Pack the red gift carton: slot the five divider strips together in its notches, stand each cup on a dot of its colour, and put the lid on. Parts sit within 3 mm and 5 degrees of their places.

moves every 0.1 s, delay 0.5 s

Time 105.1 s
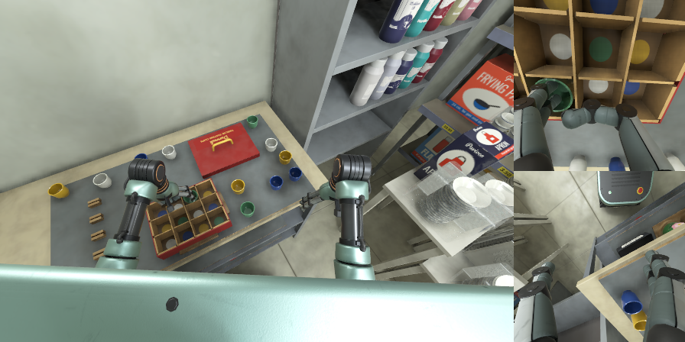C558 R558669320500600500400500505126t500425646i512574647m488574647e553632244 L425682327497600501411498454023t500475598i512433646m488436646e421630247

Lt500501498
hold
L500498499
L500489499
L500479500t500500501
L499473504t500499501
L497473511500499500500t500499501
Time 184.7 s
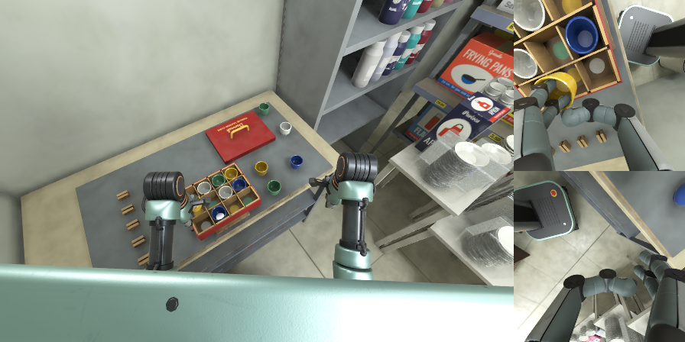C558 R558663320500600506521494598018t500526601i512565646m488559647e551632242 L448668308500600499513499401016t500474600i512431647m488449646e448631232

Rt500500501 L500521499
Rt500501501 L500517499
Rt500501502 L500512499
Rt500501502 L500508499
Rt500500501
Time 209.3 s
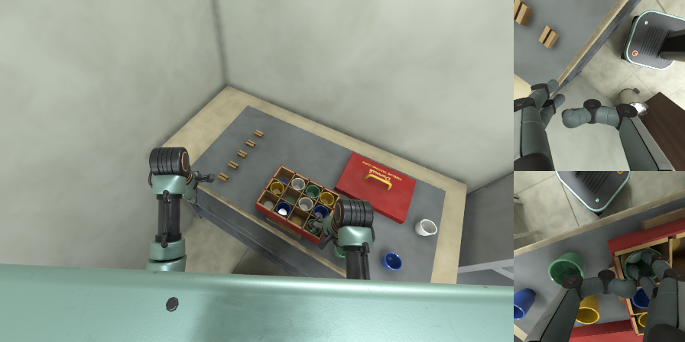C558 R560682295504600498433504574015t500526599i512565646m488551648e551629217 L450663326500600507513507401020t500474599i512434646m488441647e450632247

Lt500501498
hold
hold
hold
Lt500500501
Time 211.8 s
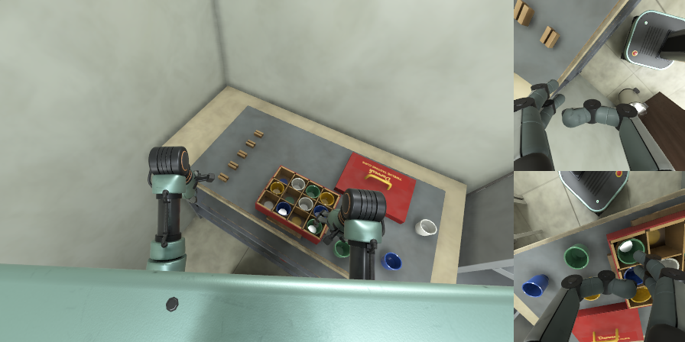C558 R560668295504600498433504574015t500526599i512557647m488560647e549630219 L450662325500600507513507401019t500474599i512434646m488441647e450632247

hold
L500498499
hold
B498502499
Lt500500501 B492511495
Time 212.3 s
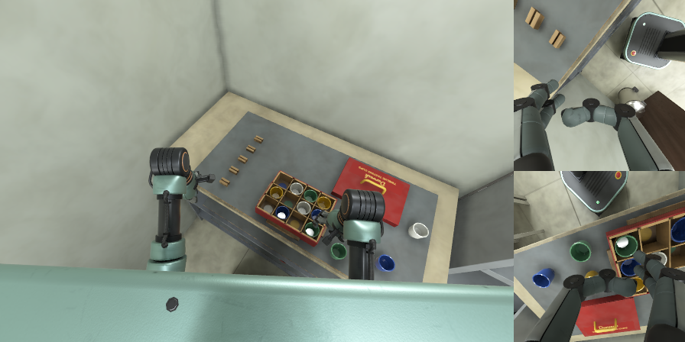C558 R560669295504600498433504574015t500526601i512557647m488560647e550630220 L450663326500600507513507401019t500474599i512434646m488441647e450632247

Rt500501501 Lt500499501 B482523489
Lt500499502 B474535483
Rt500501502 Lt500499502 B470541480
Rt500501502 Lt500500501 B471539481
Rt500500501 Lt500501498 B475532485
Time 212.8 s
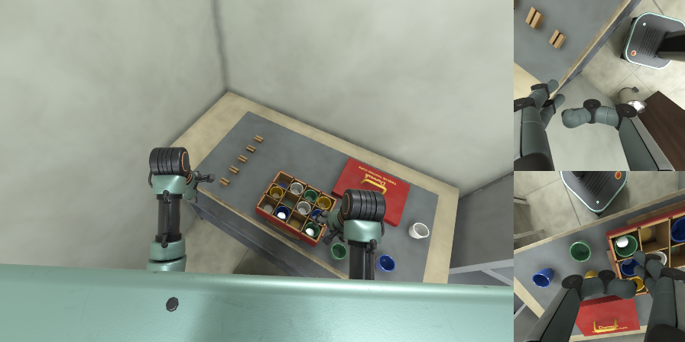C558 R560669295504600498433504574016t500525599i512557647m488560647e549630219 L450663325500600507513507401020t500474599i512434646m488441647e450632247

Rt500499498 B484521490
Lt500501498
Rt500499498
hold
hold
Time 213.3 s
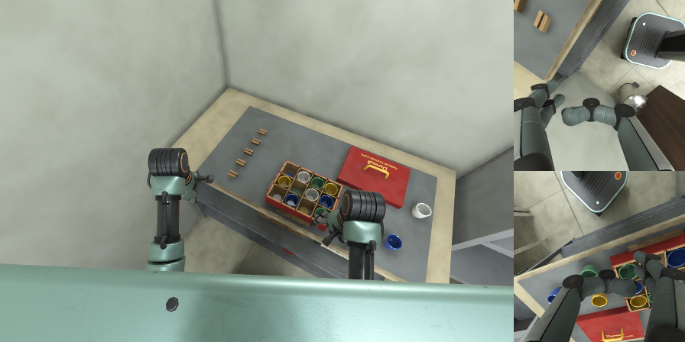C558 R561668295504600499433504574015t500526601i512557647m488560647e550630220 L451663325501600507513507401019t500474601i512434646m488441647e451632248

Lt500500501
Rt500500501 Lt500499501
Lt500499501
Rt500501501 Lt500499501
Rt500501501 Lt500499502
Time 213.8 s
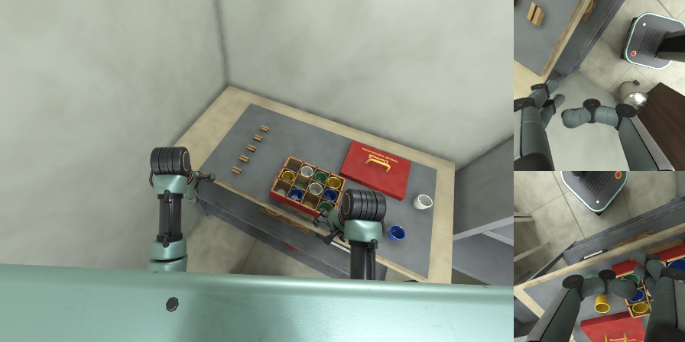C558 R560669295503600498433504574015t500526599i512557647m488560647e549630219 L450663325500600507513507401020t500475598i512434646m488441647e450632246

Rt500501502 Lt500500501
R504501501t500500501 Lt500501498
R512505505t500499498
R524511510
R537516517501500501500
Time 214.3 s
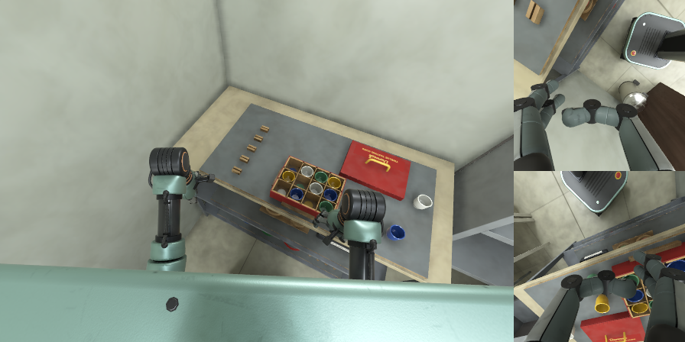C558 R561669295504600498433504574015t500526600i512557647m488560647e550630220 L451663326501600507513507401019t500474600i512434646m488441647e451632248

R546516522
R550512523500500502500
R549508523 Lt500500501
R548503523501500501500t500500501
R547500523 Lt500499501
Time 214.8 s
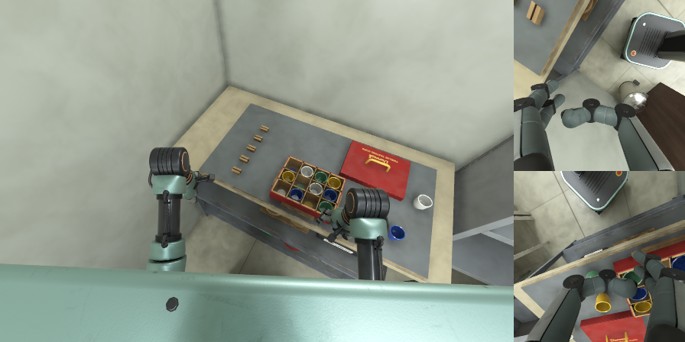C558 R566671298504600498433504574015t500526599i512557647m488560647e561631221 L451663326501600507513507401020t500474598i512434646m488441647e451632247

R547501523501500501500t500501502 Lt500499502
R544504521501500501500
R535506517t500501502
R523508511501500500500t500500501 Lt500501498
R512508505t500499498
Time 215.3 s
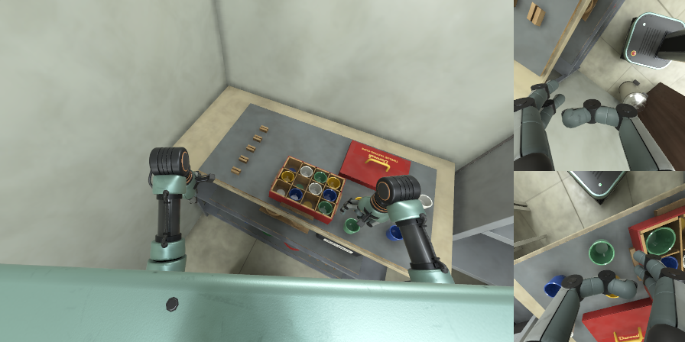C558 R591678310501600498433502574015t500526599i512557647m488559647e594624231 L450663325500600507513507401020t500474599i512434646m488441647e450632247

R503507500
hold
hold
hold
hold
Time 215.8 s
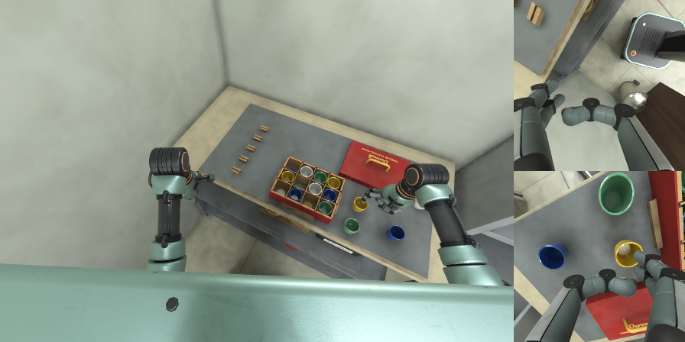C558 R611681320500600499433500574015t500526601i512557647m488559647e605617241 L450663325500600507513507401019t500474601i512434646m488441647e449632246

Lt500499501
Rt500501501
R498499499 Lt500499502
Rt500501502
Rt500501502
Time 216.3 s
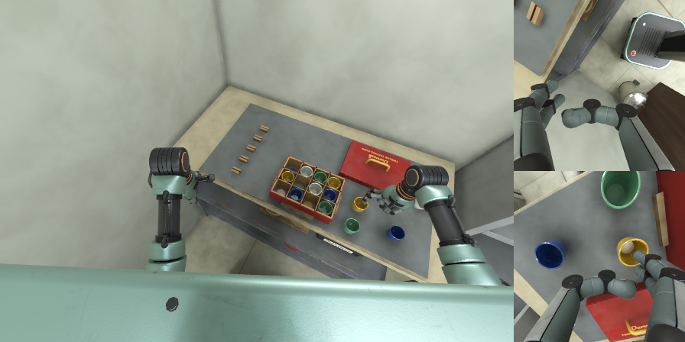C558 R613683321500600500433500574016t500525599i512557647m488559647e605618242 L450663325500600507513507401020t500474599i512434646m488441647e450632247

Rt500500501 Lt500501498
Rt500499498
Lt500501498
R498504498t500499498
R497511497
R497516497
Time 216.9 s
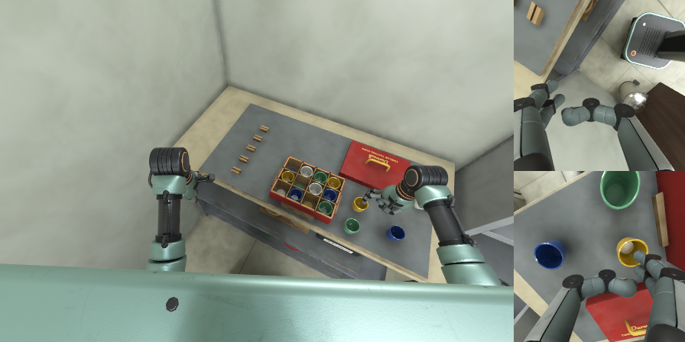C558 R613683321500600500433500574015t500526601i512557647m488559647e605618242 L450663325500600507513507401019t500473601i512434646m488441647e450632247

R498518499 Lt500500501
R499517500
R499513499t500501501 Lt500499501
R499507498 Lt500499501
R499501499t500501502 Lt500499502
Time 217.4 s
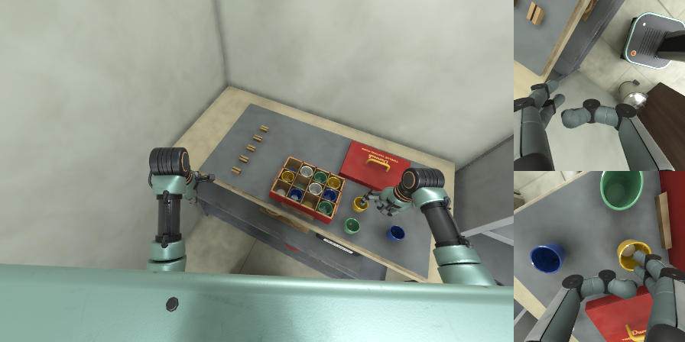C558 R612686320500600500433500574015t500526599i512557647m488559647e604619241 L450663325500600507513507401020t500474598i512434646m488441647e450632247

Rt500501502 Lt500500501
Rt500500501 Lt500501498
Rt500499498i500502500m500496500
Ri500507500m500491500
Rt500499498m500491500
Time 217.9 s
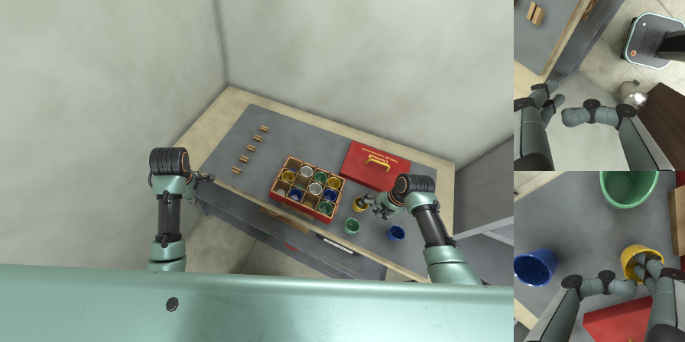C558 R612693320500600500433500574015t500526599i512557647m488559647e600621242 L450663325500600507513507401019t500474600i512434646m488441647e450632246

Ri500507499
Ri500507499m500497500
Lt500500501
Rt500500501
Ri500503500m500499500 Lt500499502
Rt500501501i500504499m500498500
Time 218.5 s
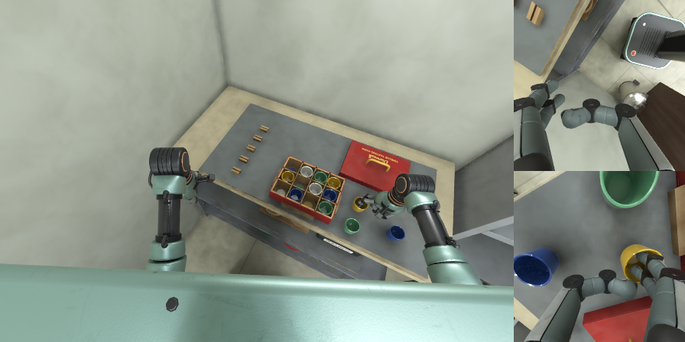C558 R612693320500600500433500574014t500526599i512561648m488554647e600621243 L450663325500600507513507401020t500474598i512434646m488441647e450632247

Rt500501501i500505499m500497500 Lt500499502
Rt500501502 Lt500500501
Rt500500501i500505498m500496500 Lt500501498
Rt500499498m500494500
hold
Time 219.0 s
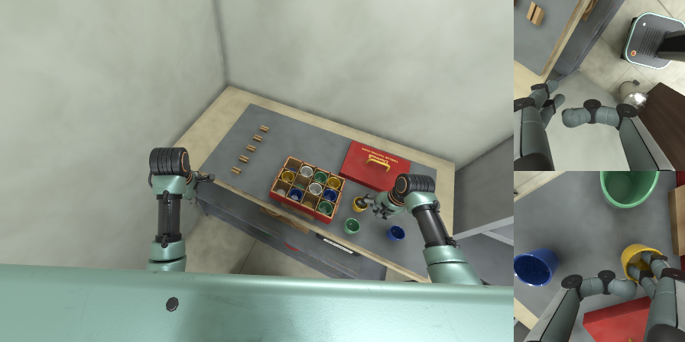C558 R612693320500600500433500574016t500526599i512568647m488550647e600621243 L450663325500600507513507401019t500474599i512434646m488441647e450632247

R499493499
R499484499
R498472499
R494462499
R482462499 Lt500499501
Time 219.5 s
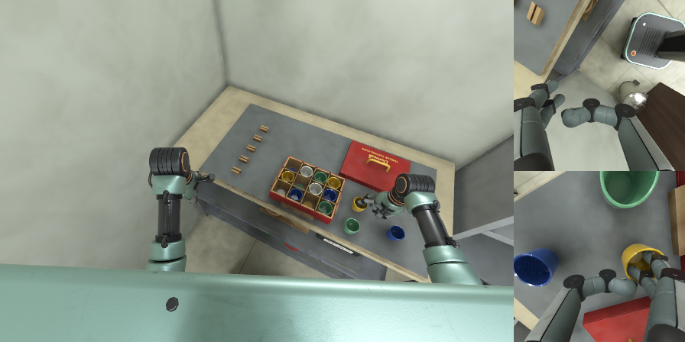C558 R612693320500600500433500574016t500526599i512569647m488550646e600621243 L450663325500600507513507401020t500474599i512434646m488441647e450632247

R467467500
R455478501 Lt500499502
R450487502 Lt500499502
R447493502 Lt500500501
R448497502 Lt500501498
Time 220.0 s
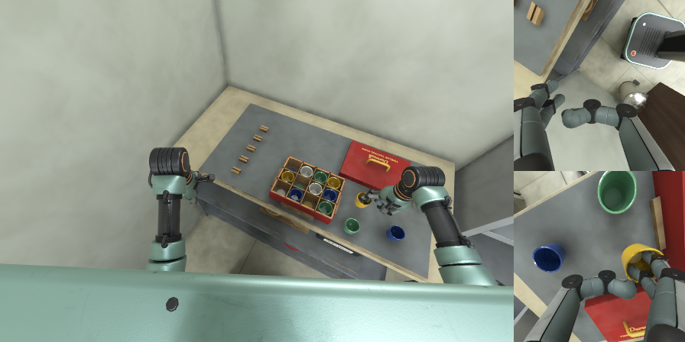C558 R611683320500600500433500574017t500526598i512569647m488550646e604619241 L450663325500600507513507401020t500474599i512434646m488441647e450632247

R448500501
R447502501 Lt500501498
R456505501
R466508500
R481510499
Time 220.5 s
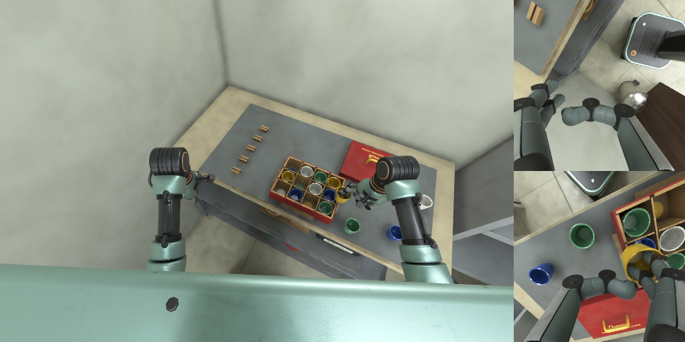C558 R586673321500600500433500574017t500525598i512569647m488550646e590626243 L450663325500600507513507401019t500473601i512434646m488441647e450632247

R493510499 Lt500500501
R500507499
Lt500499501
Lt500499501
Lt500499502
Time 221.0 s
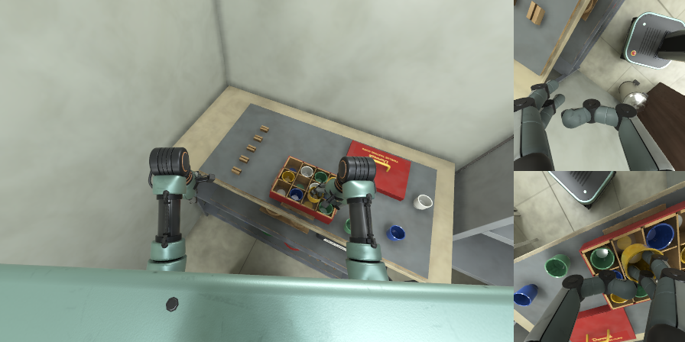C558 R563676322500600500433500574017t500526598i512569647m488550646e561632245 L451663325500600507513507401020t500474598i512434646m488441647e451632247

Lt500500501
R501503499 Lt500501498
R503510499500500501500
R503517499
R501521499
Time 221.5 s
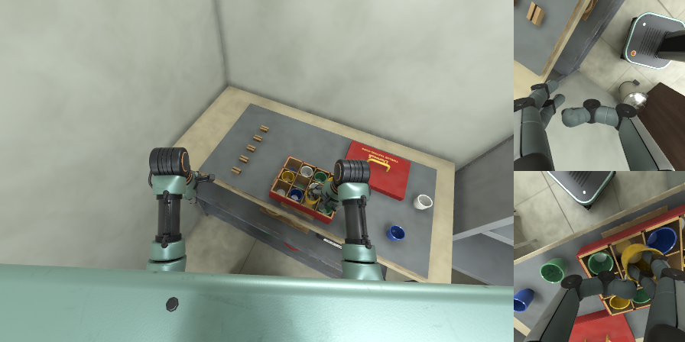C558 R562678322500600500433500574017t500526598i512569647m488550646e558632244 L450663325500600507513507401019t500474600i512434646m488441647e450632247

R499521499
R499519499
R499515499 Lt500500501
R500509499
R500504499 Lt500499502
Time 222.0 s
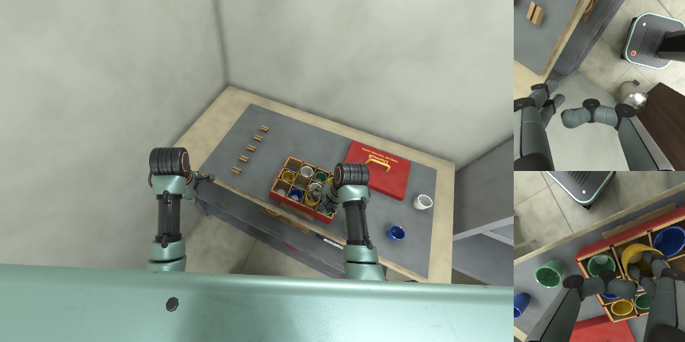C558 R563683323499600499433500574017t500525598i512569647m488550646e560632244 L450663325500600507513507401020t500474598i512434646m488441647e450632247

hold
Lt500499502
Lt500500501
Rt500501502i500497500m500503500 Lt500501498
Rt500500499m500510500
